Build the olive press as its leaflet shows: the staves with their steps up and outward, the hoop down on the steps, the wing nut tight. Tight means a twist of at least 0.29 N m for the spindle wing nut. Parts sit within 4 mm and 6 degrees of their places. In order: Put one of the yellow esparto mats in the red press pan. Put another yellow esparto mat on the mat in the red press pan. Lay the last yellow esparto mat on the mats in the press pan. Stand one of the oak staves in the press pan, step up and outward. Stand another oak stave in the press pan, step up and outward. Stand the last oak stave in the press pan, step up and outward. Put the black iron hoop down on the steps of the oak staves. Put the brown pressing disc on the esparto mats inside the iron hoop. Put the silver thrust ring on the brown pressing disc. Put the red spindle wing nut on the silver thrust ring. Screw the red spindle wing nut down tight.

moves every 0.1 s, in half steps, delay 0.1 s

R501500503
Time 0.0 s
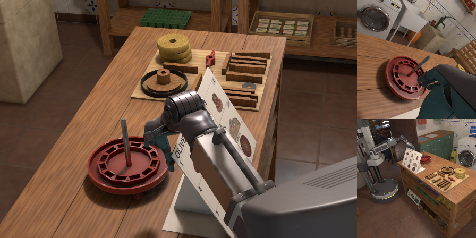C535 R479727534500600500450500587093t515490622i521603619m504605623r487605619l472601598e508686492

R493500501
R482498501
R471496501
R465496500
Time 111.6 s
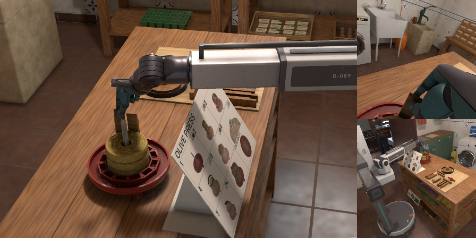C535 R449736596468594491472499596000t516542622i516562622m507533571r492529564l483531557e502692575

R499510503
R499510503
R499510503
R498510501501500497500
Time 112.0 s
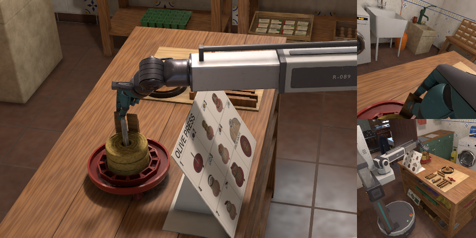C535 R449738596468594491472499596000t516542622i516562622m507533571r492529564l483531557e501694575

R498510501
R498510501
R498510501
R498510501499500498500
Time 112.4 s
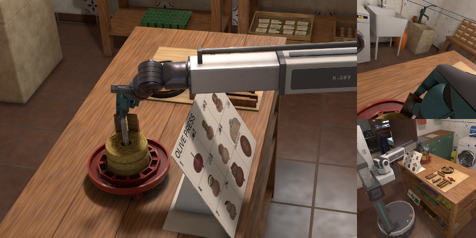C535 R449741596469595492472499596000t516542622i516562622m507533571r492529564l483531557e501695575

R499508503501500497500
R499504503
R499504503
hold
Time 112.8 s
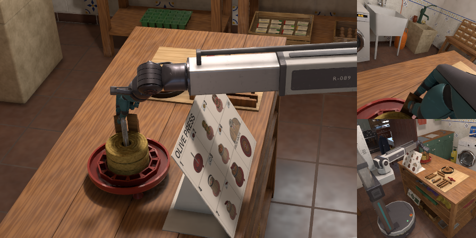C535 R448741596470595492472499596000t516542622i516562622m507533571r492529564l483531557e500696575

R499500503
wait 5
Rt501511496i501492499
Rt500505498i500497499r500500499
Rt500499500i500501500r500500499l500500499
Rr499500500l499500500
Rt500499500r499500500l500500501
Ri500501500r500500501l501500501
Rt500498499i499502500r501500500l501500500
Rt500493500i499505501m500500503r500500502l500500502
Rt500492500m499500506r500500505l500499505
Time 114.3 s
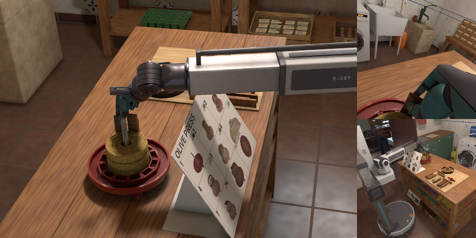C535 R448741596470595492472499596000t516538622i515565623m507533571r493529565l483530557e500696575

Ri500502500m499502511r499501510l500501509
Rt499497500i500499500m499502507l500501506
Ri500497500m500502506r499502506
Ri500497500m500501503r499502504l500502506
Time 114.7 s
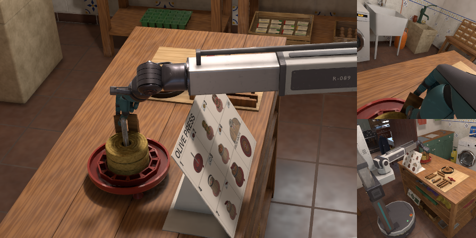C535 R448741596470595492472499596004t515532622i515566623m506535581r492530575l482531565e500696575

Rm500501503
Rm500501505
hold
R501486502
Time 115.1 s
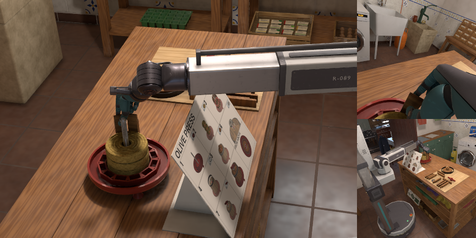C535 R448741596470595492472499596003t515531622i515564623m507536586r491532579l482532570e500696575

R502470504l500500501
R511464521
R526468543
R544486572500494500500
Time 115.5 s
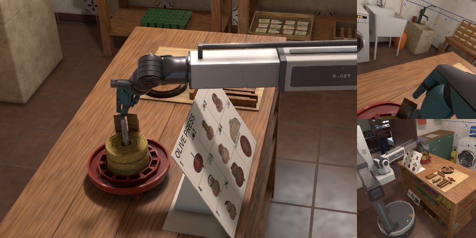C535 R451735600470595492472499596004t515531622i515564622m507536587r491532579l482532570e502690578

R562508596500490500500
R569520610499484498500
R570524612501478497500
R570524612501474497500
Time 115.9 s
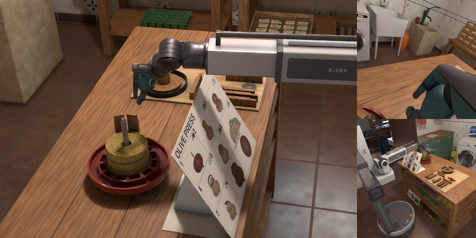C535 R465738621472595489460499592004t515531622i515564622m507536587r491532579l482532570e518693599

R570524612503474496500
R570524612503474496500
R570524612503474496500
R570524612503474496500
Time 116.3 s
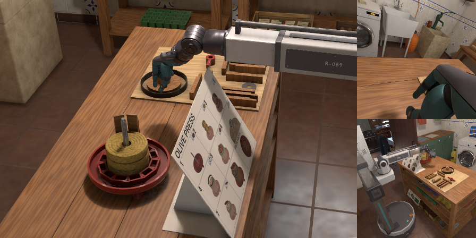C535 R480743645477596485443499582004t515531622i515564622m507536587r491532579l482532570e533697622

R570524612503474496500
R569524610503474496500
R569524610503474496500
R569526610503474496500
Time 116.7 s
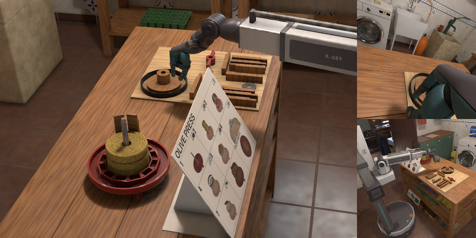C535 R495748668483597482428500570004t515531622i515564622m507536587r491532579l482532570e547700646

R570526612503474496500
R570526612504474498500
R569524610504474498500
R568524609505474497500
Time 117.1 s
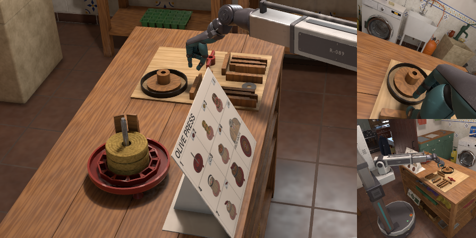C535 R510754692487597481416500554004t515531622i515564622m507536587r491532579l482532570e559705671

R568524609505472497500
R569526610503472496500
R569526610503474496500
R568526609504478498500
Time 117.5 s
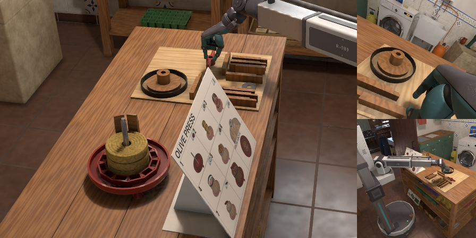C535 R525759715493598482407500537004t515531622i515564622m507536587r491532579l482532570e570709697

R567524607504480498500
R561522595504486498500
R551518581502492499500
R537514560
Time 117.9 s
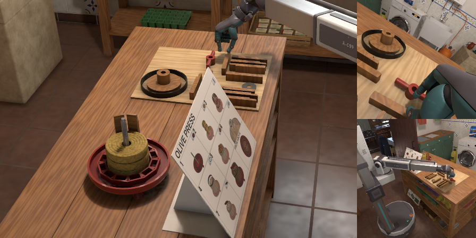C535 R539764736495598483403500526004t515531622i515564622m507536587r491532579l482532570e580713718

R524508539
R513504520
hold
hold
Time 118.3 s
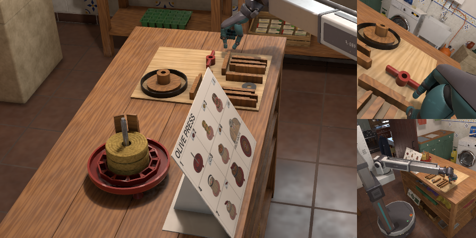C535 R543765742495598483403500526004t515531622i515564622m507536587r491532579l482532570e583714724

hold
R497500499
hold
R496500497
R495500496
hold
